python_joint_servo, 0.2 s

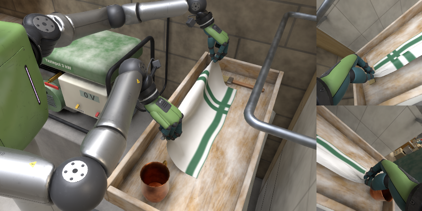R joints 87 -1 -89 95 51 -103 104, 489 123 1034, 0 0 -100, 98 -22 0, 0, tips 15 40 125, 25 51 126, 5 53 125, -10 43 56, -22 42 51. L joints 53 71 -38 75 85 -67 -17, 581 552 1053, 1 0 -100, -98 22 -1, 0, tips 14 -40 126, 23 -50 126, 8 -52 126, -10 -42 56, -22 -42 51. Camera 591 -405 1627, -19 72 -67, 97 26 1
right.servo_j([1.510, -0.019, -1.545, 1.659, 0.890, -1.792, 1.810])
right.gripper.move(0.000)
right.move_thumb(0.015, 0.040, 0.125)
right.move_index(0.025, 0.051, 0.126)
right.move_middle(0.005, 0.053, 0.125)
right.move_ring(-0.010, 0.043, 0.056)
right.move_little(-0.022, 0.042, 0.051)
left.servo_j([0.925, 1.242, -0.657, 1.311, 1.476, -1.164, -0.293])
left.gripper.move(0.000)
left.move_thumb(0.014, -0.040, 0.126)
left.move_index(0.023, -0.050, 0.126)
left.move_middle(0.008, -0.052, 0.126)
left.move_ring(-0.010, -0.042, 0.056)
left.move_little(-0.022, -0.042, 0.051)

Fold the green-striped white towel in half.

right.servo_j([1.669, -0.013, -1.559, 1.668, 1.054, -1.770, 1.833])
right.move_thumb(0.017, 0.060, 0.117)
right.move_index(0.021, 0.041, 0.122)
right.move_middle(0.005, 0.044, 0.121)
left.servo_j([1.014, 1.237, -0.647, 1.313, 1.460, -1.262, -0.273])
left.move_thumb(0.017, -0.062, 0.118)
left.move_index(0.021, -0.040, 0.122)
left.move_middle(0.006, -0.042, 0.121)
left.move_ring(-0.010, -0.043, 0.056)
